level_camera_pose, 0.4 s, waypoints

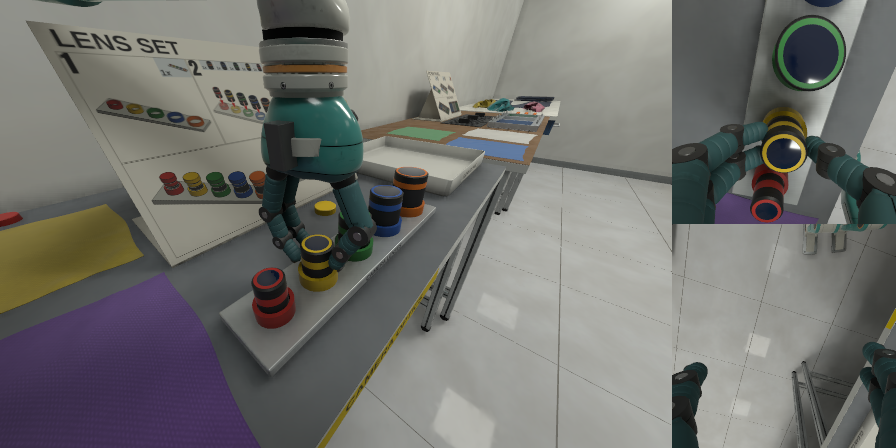R 382 -44 98, 0 100 1, -94 0 34, 126, tips 0 -75 146, 12 74 147, -12 74 147. L -21 155 195, 0 100 1, 87 0 -50, 28, tips 0 25 145, 12 -21 146, -12 -21 146. Base. Head 20 32. Camera 210, 0 53 85, 100 0 0
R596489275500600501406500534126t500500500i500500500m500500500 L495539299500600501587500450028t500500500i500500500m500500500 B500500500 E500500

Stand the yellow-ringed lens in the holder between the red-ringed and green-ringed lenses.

R595489275500600500406500534126 L495539299500600501587500451038t500505500i500495500m500494500 E499500
